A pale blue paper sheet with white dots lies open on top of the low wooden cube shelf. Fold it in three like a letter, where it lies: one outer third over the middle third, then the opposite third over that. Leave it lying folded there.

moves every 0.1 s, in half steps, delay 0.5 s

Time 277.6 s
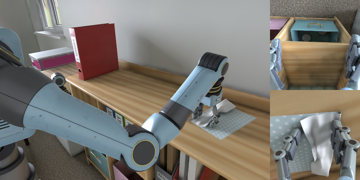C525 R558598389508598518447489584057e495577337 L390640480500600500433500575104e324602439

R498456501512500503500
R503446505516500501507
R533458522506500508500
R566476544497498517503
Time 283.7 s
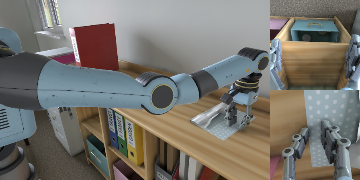C525 R581599379499600501445499583022e507548351 L390640480500600500433500575104e324602439

R495510504497500499495
R495510507
R496510506
R495510504
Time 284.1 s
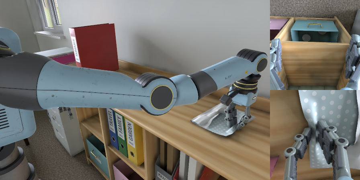C525 R581599380499600501444499583012e507549352 L390640480500600500433500575104e324602439

hold
hold
hold
R497510504494502496500
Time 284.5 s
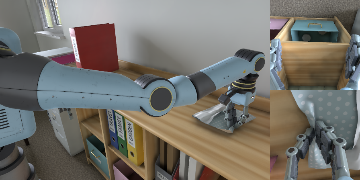C525 R581599381500600500444500583002e507550352 L390640480500600500433500575104e324602439

R497508504488502493500
R497508504483500488500
R496508502480500487500
R496508502474500484500
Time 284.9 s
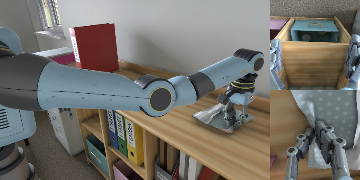C525 R580599381500600500444500583002e507550352 L390640480500600500433500575104e324602439

R497508504469500482500
R496508502465500479500
R496510502465500479500
R496510502465500477500
